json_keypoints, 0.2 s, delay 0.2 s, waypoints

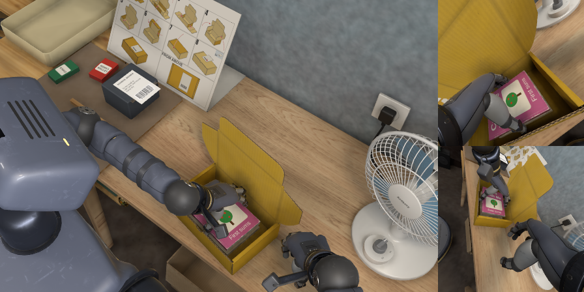R 390 -251 144, 0 0 -100, 64 77 0, 50, tips 15 14 124, 23 80 125, 7 79 125, -10 40 66, -21 39 59. L 430 -34 47, 2 0 -100, -99 15 -2, 96, tips 15 12 123, 21 -109 122, 4 -109 124, -12 -109 121, -28 -102 104. Base. Camera -30 -393 1116, 46 38 -80, 64 -77 1
{"right": {"points": [390.4, -250.7, 264.3, 367.3, -277.7, 144.4, 412.6, -223.8, 144.2], "thumb": [15.3, 14.0, 124.5], "index": [23.3, 79.6, 125.3], "middle": [6.5, 79.2, 125.0], "ring": [-9.8, 40.4, 66.4], "little": [-21.0, 39.3, 59.3]}, "left": {"points": [427.4, -34.1, 166.9, 372.3, -25.9, 45.8, 487.0, -42.9, 48.0], "thumb": [15.1, 11.9, 122.7], "index": [20.9, -109.3, 122.2], "middle": [4.3, -108.9, 124.1], "ring": [-12.5, -108.8, 120.6], "little": [-27.8, -101.5, 103.8]}, "base": [0.0, 0.0, 0.000]}

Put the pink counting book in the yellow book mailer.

{"right": {"points": [389.9, -250.6, 264.3, 367.8, -278.1, 144.3, 412.6, -223.3, 144.3], "thumb": [15.3, 13.5, 124.2], "index": [23.3, 79.6, 126.0], "middle": [6.6, 79.0, 125.9], "ring": [-9.8, 40.5, 66.3], "little": [-21.7, 39.2, 59.4]}, "left": {"points": [427.1, -33.8, 147.3, 375.1, -26.2, 26.1, 484.5, -42.8, 28.6], "thumb": [12.0, -3.4, 124.8], "index": [20.4, -92.9, 126.7], "middle": [4.0, -100.9, 124.6], "ring": [-12.1, -102.9, 122.2], "little": [-28.0, -103.0, 103.4]}, "base": [0.0, 0.0, 0.001]}
